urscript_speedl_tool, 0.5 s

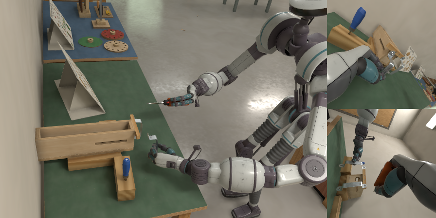R 158 889 1257, -92 14 -38, 26 -51 -82, 36, tips 26 30 154, 30 87 155, 5 85 154. L 99 992 1027, -30 25 92, 94 -6 33, 2, tips 21 -47 153, 29 -69 155, 6 -69 154. Base. Camera 1888, 8 60 80, 99 -13 0

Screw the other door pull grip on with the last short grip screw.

speedl(in_tool([0.000, 0.000, 0.000, 0.00, 0.00, 0.00]), a=5) # right
rq_move(211) # right
set_thumb([0.000, 0.000, 0.000]) # right
set_index([0.000, 0.000, 0.000]) # right
set_middle([0.000, 0.000, 0.000]) # right
speedl(in_tool([-0.003, 0.041, -0.008, -0.08, -0.01, -0.29]), a=5) # left
rq_move(255) # left
set_thumb([0.000, 0.000, 0.000]) # left
set_index([0.000, 0.000, 0.000]) # left
set_middle([0.000, 0.000, 0.000]) # left
set_base([0.000, 0.000, 0.000])
